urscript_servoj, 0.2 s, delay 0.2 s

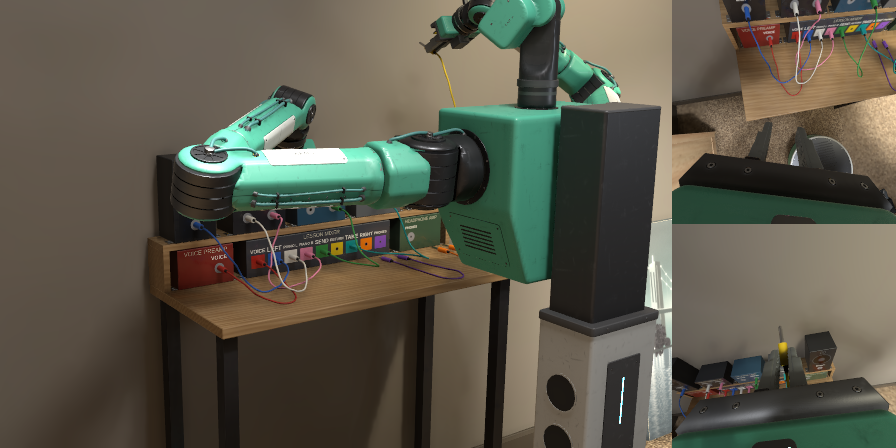R joints 105 46 -60 111 59 -95 56, 625 -231 569, 88 -1 -48, -1 -100 0, 12. L joints 97 85 -77 140 89 -80 36, 433 326 286, 44 -15 -89, -35 -94 -1, 34. Torso joints 667. Base. Camera -1108 1249 632, 80 -55 -22, -56 -83 1
servoj([1.8367, 0.7955, -1.0482, 1.9319, 1.0245, -1.6647, 0.9696]) # right
rq_move(226) # right
servoj([1.6910, 1.4837, -1.3397, 2.4398, 1.5564, -1.3973, 0.6250]) # left
rq_move(175) # left
set_torso([0.667])
set_base([0.000, 0.000, 0.0000])

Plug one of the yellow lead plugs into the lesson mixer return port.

servoj([1.8549, 0.7983, -1.0606, 1.9246, 1.0316, -1.6545, 0.9716]) # right
rq_move(255) # right
servoj([1.6929, 1.4830, -1.3381, 2.4385, 1.5593, -1.3993, 0.6243]) # left
set_torso([0.666])
set_base([0.000, 0.000, -0.0001])
